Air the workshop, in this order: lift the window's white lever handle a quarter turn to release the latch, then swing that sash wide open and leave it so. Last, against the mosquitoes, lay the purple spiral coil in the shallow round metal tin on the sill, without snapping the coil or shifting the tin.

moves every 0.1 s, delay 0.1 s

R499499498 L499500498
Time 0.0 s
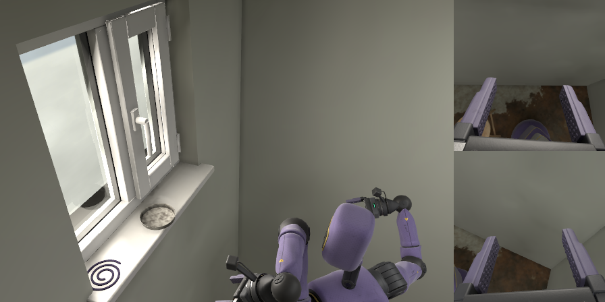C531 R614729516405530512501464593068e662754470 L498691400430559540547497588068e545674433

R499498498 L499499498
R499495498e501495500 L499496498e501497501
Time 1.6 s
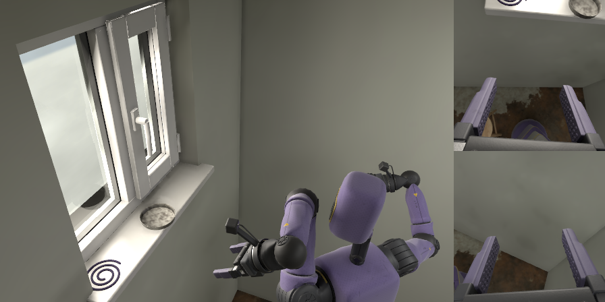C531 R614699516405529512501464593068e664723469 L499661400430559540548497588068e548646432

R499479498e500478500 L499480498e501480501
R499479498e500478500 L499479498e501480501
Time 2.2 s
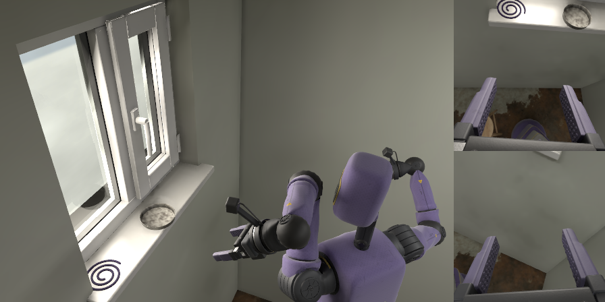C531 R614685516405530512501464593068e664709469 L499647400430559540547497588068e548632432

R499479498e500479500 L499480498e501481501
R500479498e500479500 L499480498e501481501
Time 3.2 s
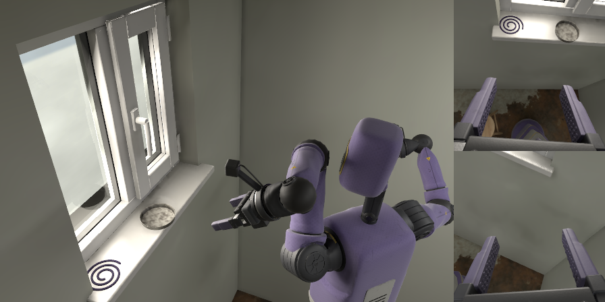C531 R614663516405529512501464593068e665686469 L499625400430559540548497588068e549610431

R499479497e500479500 L499480497e501481501
R499479498e501479500 L499480498e501481501
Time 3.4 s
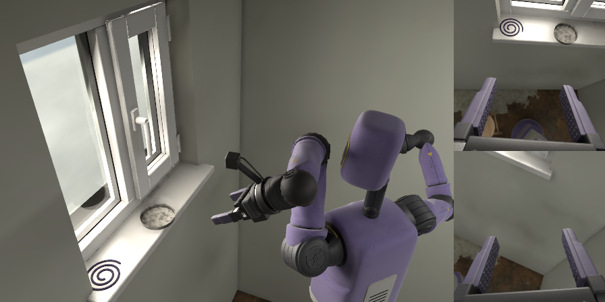C531 R614659516405529512501464593068e665682469 L498620400430559540548497588068e549605431

R499480498e500479500 L499480498e501481502
R500481498e500480500 L499481498e501480502
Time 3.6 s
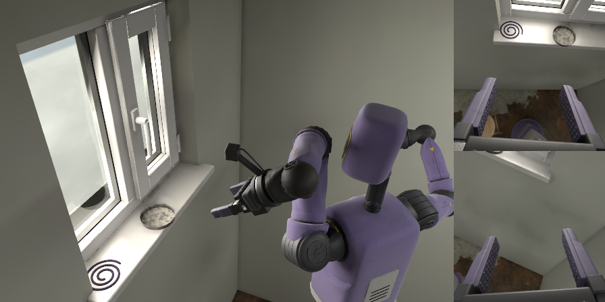C531 R614654516405529512501464593068e665677468 L498616400430559540548497588068e549601431

R500482497e500481499 L499483497e501480502
R499486497e500484498 L499487497e501482502
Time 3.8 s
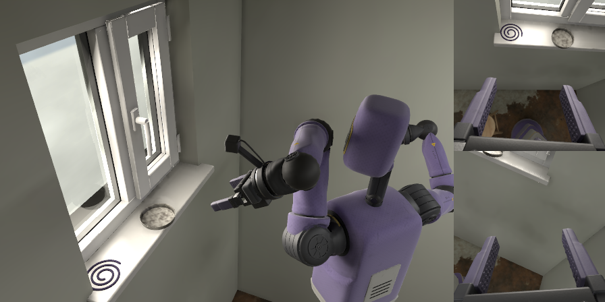C531 R614651516405529512501464593068e665673468 L498612400430559540548497588068e549596431

R499490498e500488499 L499491498e501488502
R499493498 L499494498e501495502
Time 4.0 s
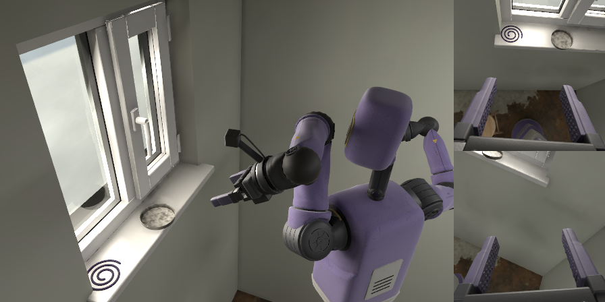C531 R614649516405529512501464593068e665670468 L498610400430559540548497588068e549593432

hold
hold
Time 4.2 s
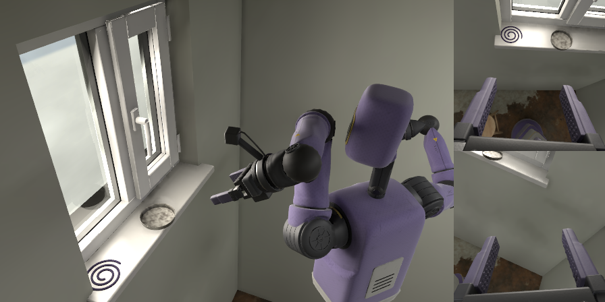C531 R614648516405529512501464593068e665670468 L498609400430559540548497588068e549593432

L493504506501500501500
R499499497 L486509516501499502500
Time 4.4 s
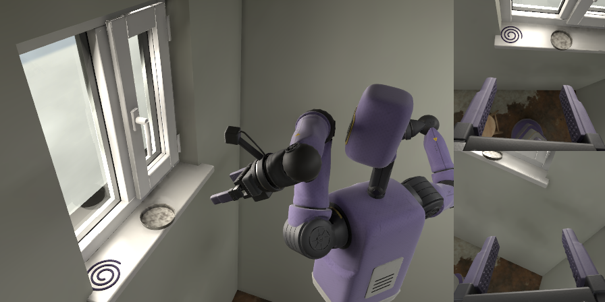C531 R614648516405529512501464593068e665670468 L497610402430559540548497588068e549594433

L479514527501499502500e490518528
L474518535501499503500e485526535
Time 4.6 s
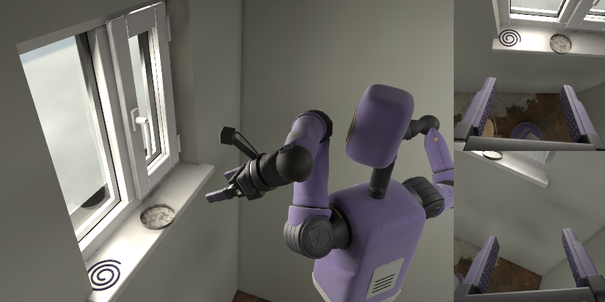C531 R614648516405529512501464593068e665670468 L493613408428557540547497588068e547597439

L471520537502499504500e487531535
L471520537502499504500e486537534
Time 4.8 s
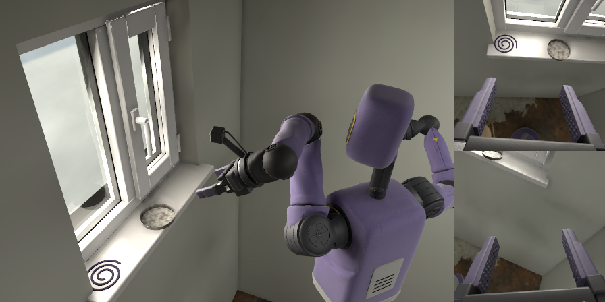C531 R614648516405530512501464593068e665670468 L487618417426555539546498589068e544604446

L473520536502499504500e490540531
L474519536502499504500e493543528
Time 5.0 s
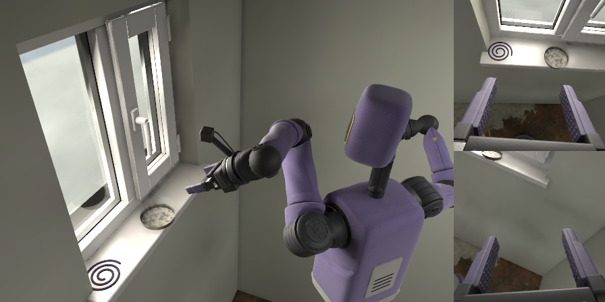C531 R614648517405530512501464593068e665670468 L481622426424553539545498589068e541612453

L475519536502499504500e491551526
L476519536502499504500e490558522
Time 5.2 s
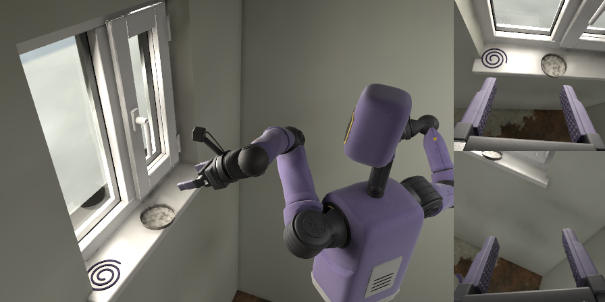C531 R614648516405529512501464593068e665670467 L475626434422550539544499590068e539623459

L477519537502499504500e491560515
L478519538502499504500e495559509
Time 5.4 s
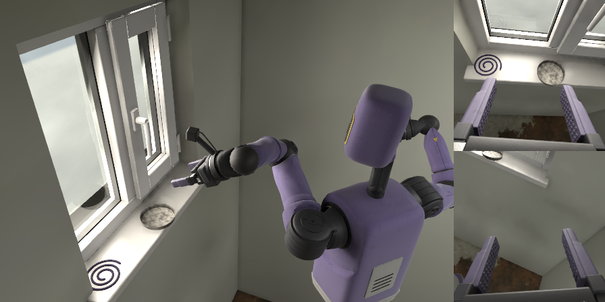C531 R614648516405530512501464593068e665670467 L470631443421547538543499590068e536636462

L479519537502499504500e497557503
L481518536502500504500e497554498
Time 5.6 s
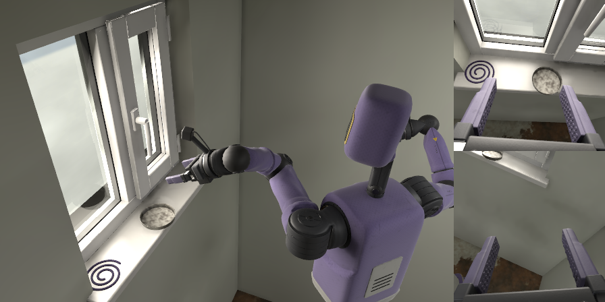C531 R614648516405530512501464593068e665670467 L466635451419545538542499591068e535648463

L482518536502500504500e496548493
L483518536502500504500e495544489
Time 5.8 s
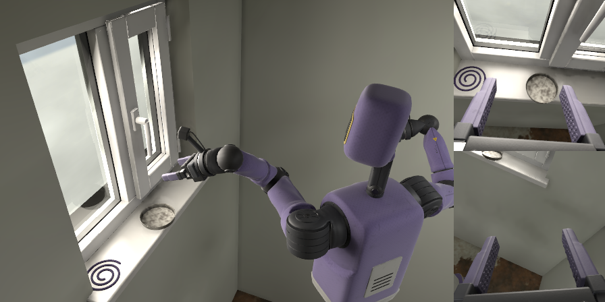C531 R614648516405529512501464593068e665670467 L462639460417542538541500591068e534658461

L485518536502500504500e498535489
L486518537502499504500e504522493
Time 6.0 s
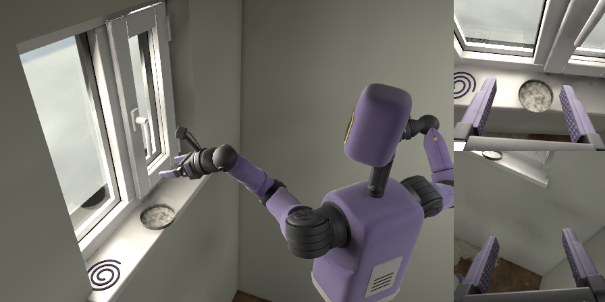C531 R614648516405529512501464593068e665670467 L458643468416539538541500591068e533666459

L486517537502499503500e504514496
L486516537502500503500
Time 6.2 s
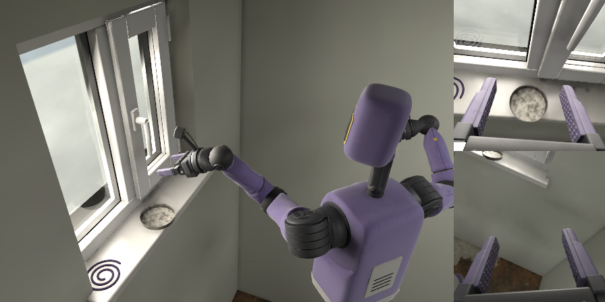C531 R614648516405529512501464593068e665670467 L455647477415537537540500592068e534669458

L486516536502500504500
L487517534502499504500
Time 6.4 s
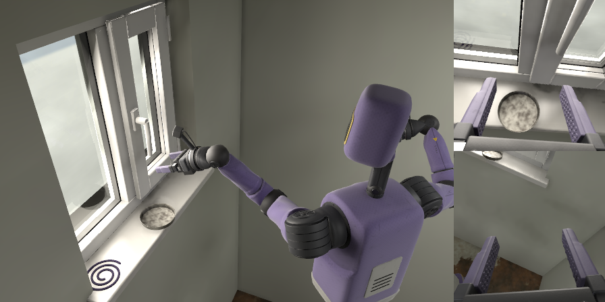C531 R614648516405529512501464593068e665670467 L452651485414534537539500592068e534670458

L489514527501499503500
L492509519501500502500
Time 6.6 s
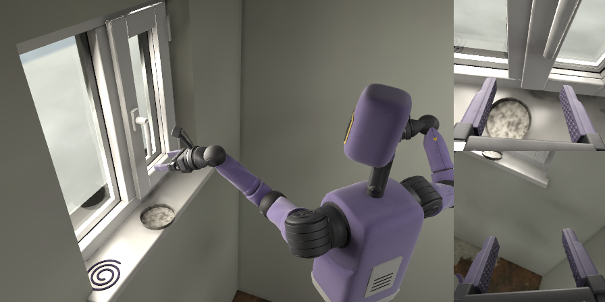C531 R614648516405530512501464593068e666670467 L449654492412532536538500592068e533671457

L496504509
hold
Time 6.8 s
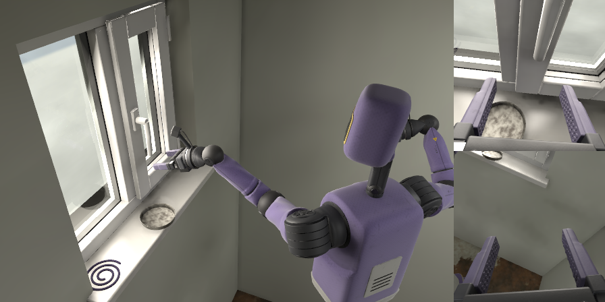C531 R614648516405530512501464593068e666670467 L448655495412531536538500592068e533671457

hold
hold
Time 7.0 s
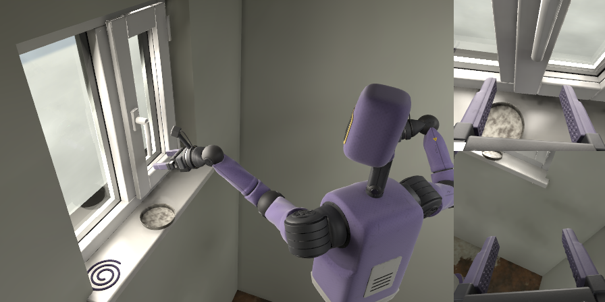C531 R614648516405529512501464593068e666670467 L449655495412531537538500592068e533671457

hold
L499499497
L498499496
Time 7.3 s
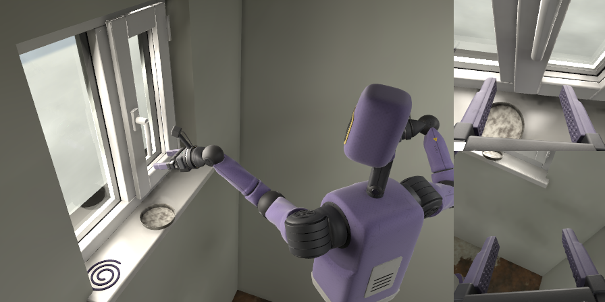C531 R614648516405529512501464593068e665670467 L449655495412531537538500592068e533671457

hold
hold
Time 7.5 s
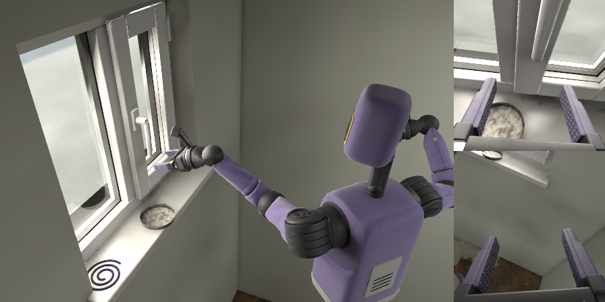C531 R614648516405529512501464593068e666670467 L448655495412531537539500592068e533671457

L495495500500500500474
L489491504
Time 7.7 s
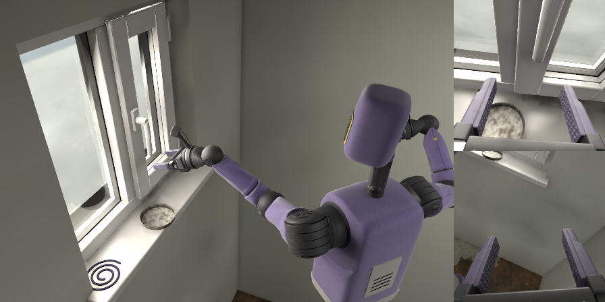C531 R614648516405529512501464593068e666670467 L448655495412531537539500592068e532670457

L483490508
L479490510
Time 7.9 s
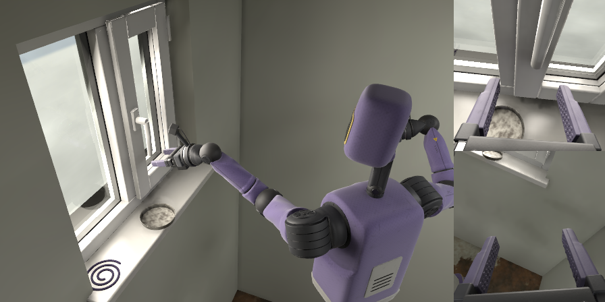C531 R614648516405529512501464593068e665670467 L445653497412531536538500592046e528666458

L479495509
L482501506
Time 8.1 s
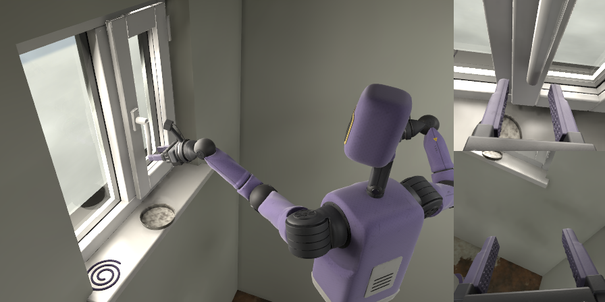C531 R614648516405529512501464593068e665670467 L440651500412531536538500592042e524662457

L487503503
L492502500
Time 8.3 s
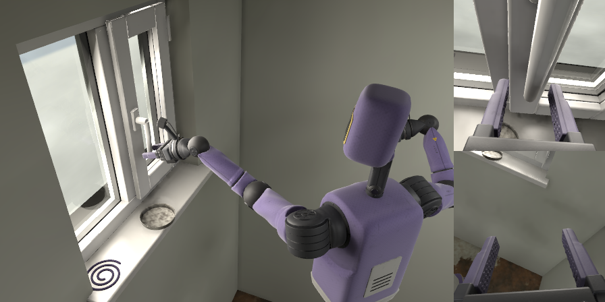C531 R614648516405530512501464593068e666670467 L436652501412531536538500592042e521661456

L497501499
L500500498
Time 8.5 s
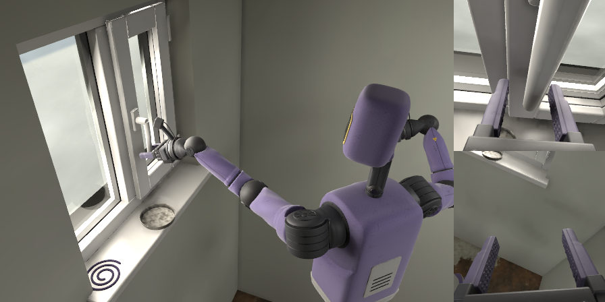C531 R614648516405529512501464593068e666670467 L435652502412531536538500592042e520660456

hold
hold
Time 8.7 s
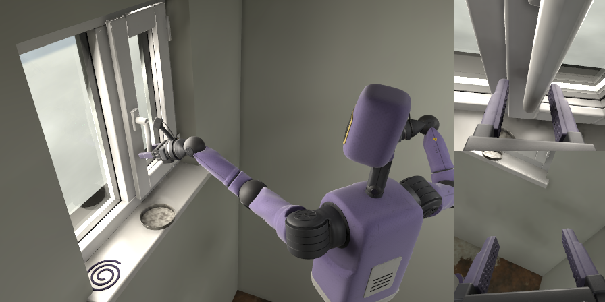C531 R614648516405529512501464593068e666670467 L435652502412531537538500592042e520660456

hold
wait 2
L500500496
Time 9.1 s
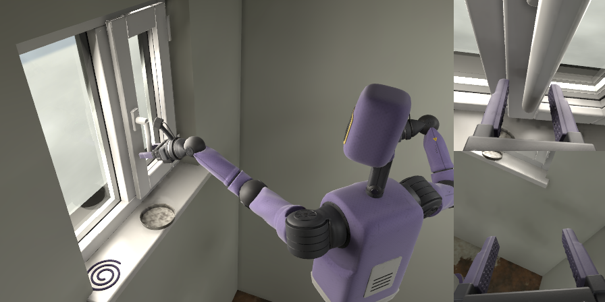C531 R614648516405530512501464593068e666670467 L435652502412531537539500592042e520660456

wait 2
L501499498500500501460
L501499499500500501460
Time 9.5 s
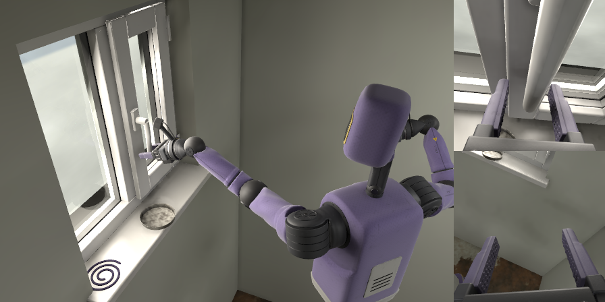C531 R614648516405530512501464593068e666670467 L435652502412531537538500592042e520660456

L502500500501500500460
L502500501502500499461
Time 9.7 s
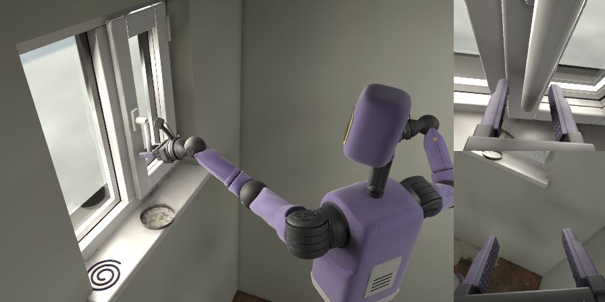C531 R614648516405529512501464593068e666670467 L435652503412530537538500592032e520660456

L502499503503500499500
L504499508504500498500
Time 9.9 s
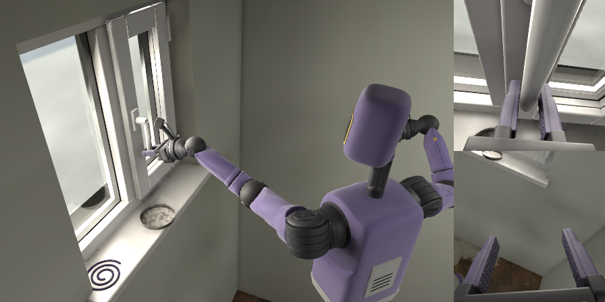C531 R614648516405529512501464593068e665670467 L435652503412530537538498592017e520660456

L506498512507501497500
L508497517511501496500
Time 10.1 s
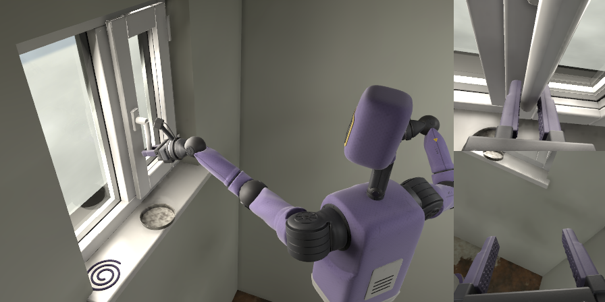C531 R613648515405530512500463593068e665670468 L435652503412531537537496593017e520658456

L510496522514501495500
L512495525515502494500
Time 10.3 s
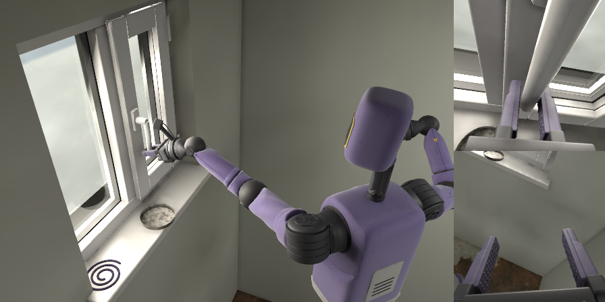C531 R613647514405530512501463593068e665670468 L436652504413531539537488592018e520657457

L512493525515502494500
L512491525516502495500
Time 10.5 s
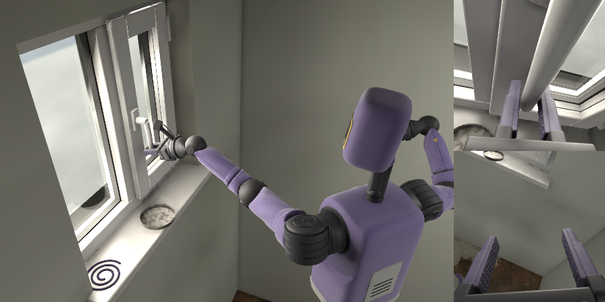C531 R613647514405530512501463593068e665669468 L437652507415531542536477590017e521656457

L511489523516501495500
L510488521516501494500
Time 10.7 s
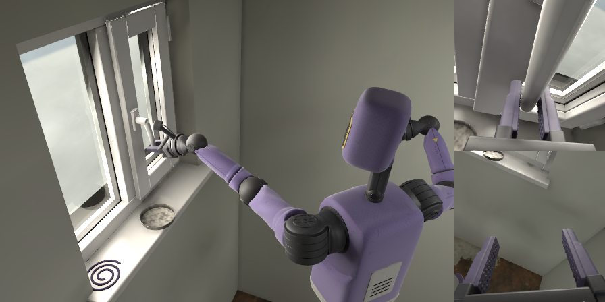C531 R613648515405530512501463593068e665669468 L439651511416530545535466587017e521655458

L510486520517502494500
L509484519518501494500
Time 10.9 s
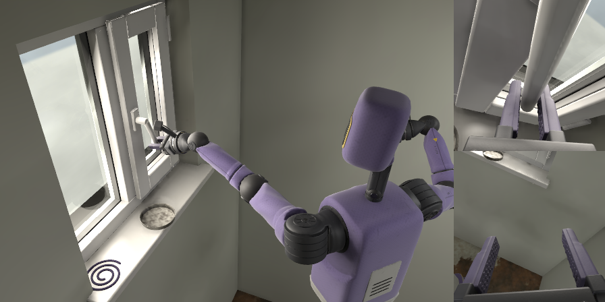C531 R613648515405530512501464593068e665670468 L440649514417529548533455583017e522653458

L509483518518501495500
L508481517518501495500
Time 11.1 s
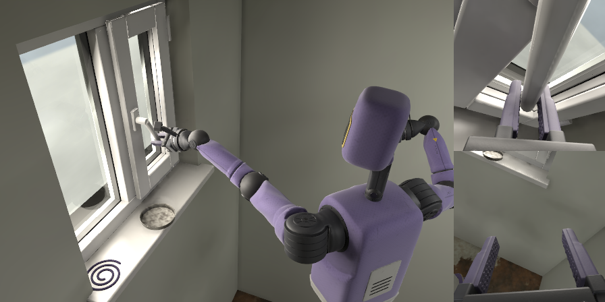C531 R613648515405530512501464593068e665670468 L441647517419527552530443576017e521651458

L508479516519501494500
L507478515519501494500
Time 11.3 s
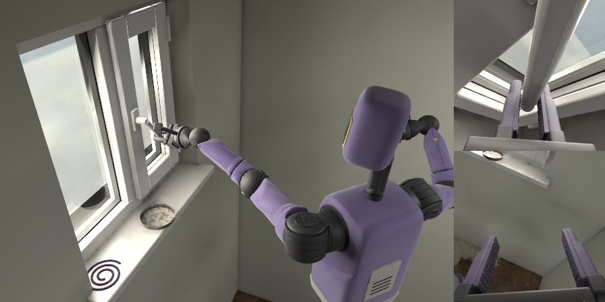C531 R613648515405530512501464593068e665670468 L442645520420524555527432568017e521649458

L507477513519501494500
L500504496495500502500
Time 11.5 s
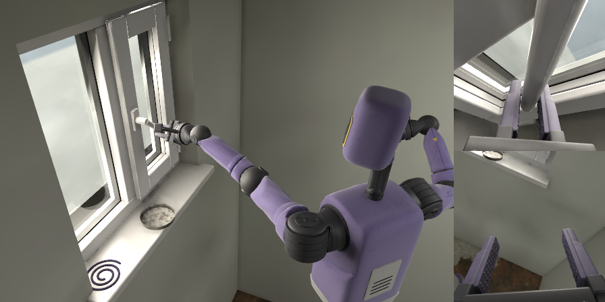C531 R613648516405530512501464593068e665670468 L444642522421521558522422559017e521647458

hold
hold
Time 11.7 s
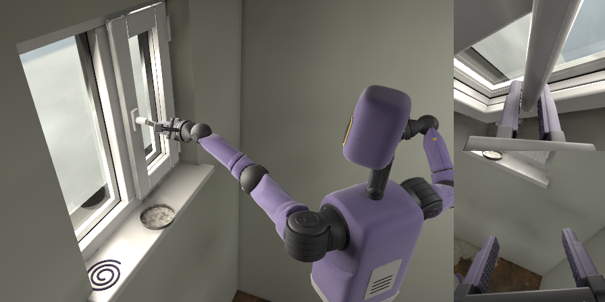C531 R614648517405530512501464593068e665670468 L444642522421521557525425561017e521649459

hold
L498507494
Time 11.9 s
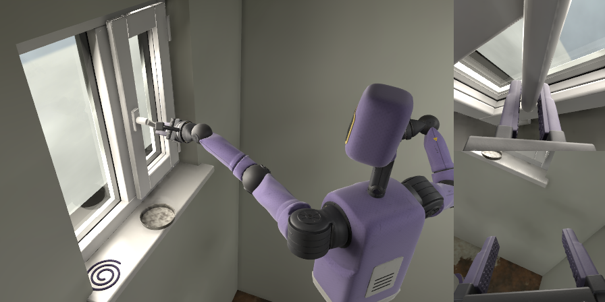C531 R615648517405529512501464593068e665670467 L444642522420521557525426562017e521649458

L498506494
L498505496497501500500
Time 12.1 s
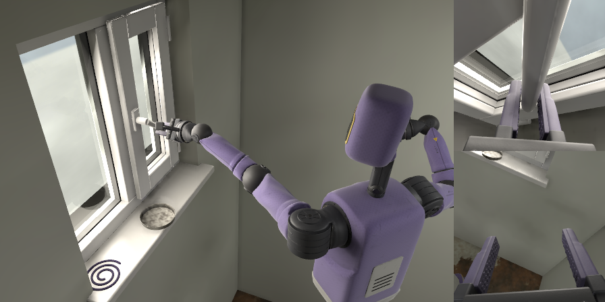C531 R614648517405530512501464593068e665670467 L444642522420521557525426562017e521649458

L498502497499502499500
L499498500504502497500
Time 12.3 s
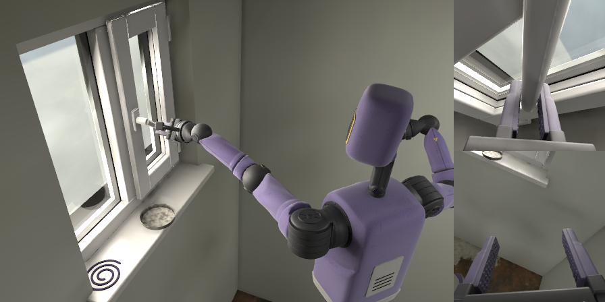C531 R614648516405529512501464593068e665670467 L444642522420521557525426562017e520648458

L501494503509501496500
L502489504512501495500
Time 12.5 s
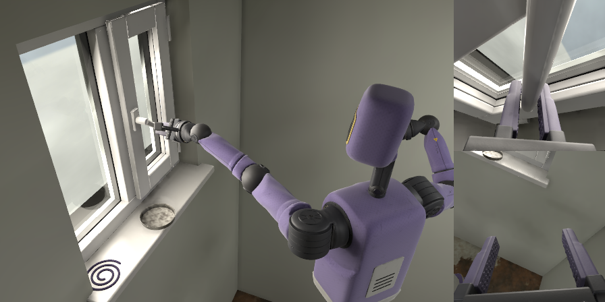C531 R614648516405530512501464593068e665670468 L444642522422521559523423559017e520648458

L503485506514501495500
L503482506515500495500
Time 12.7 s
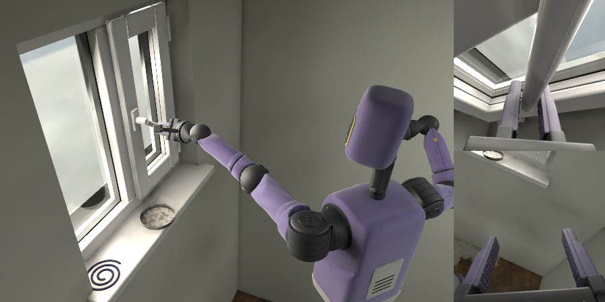C531 R613648515405530512501464593068e665670468 L444641523423520560520418553017e520647458

L501502499496500502500
hold
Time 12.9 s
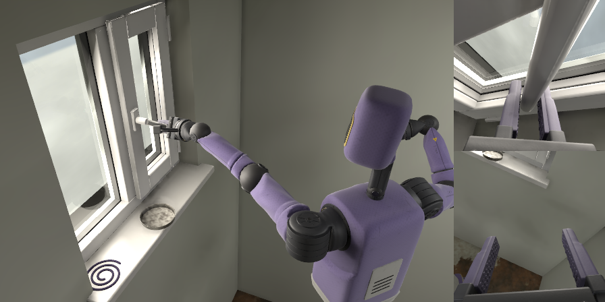C531 R613648516405530512501464593068e665670468 L444639524423518561518414548017e520646458

R500500497 L500507496
hold
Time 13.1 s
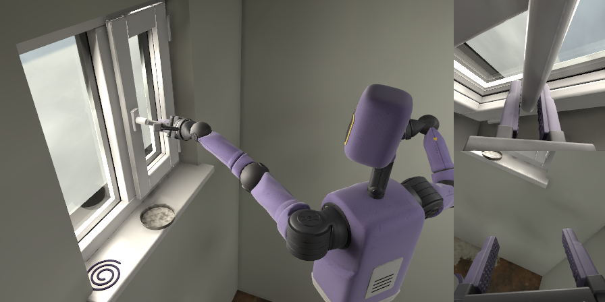C531 R614648516405529512501464593068e665670468 L444640524422519560521417552017e520647458

hold
L500504499498501500500
